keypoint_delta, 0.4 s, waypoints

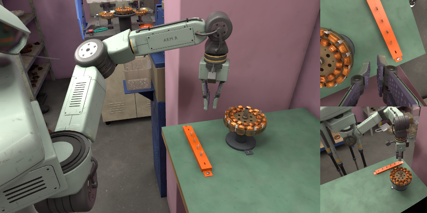R 154 418 667, 1 100 0, -96 1 27, 12. Camera 557, -1 54 84, 100 3 0

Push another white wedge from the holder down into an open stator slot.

R443570496500500512498500488
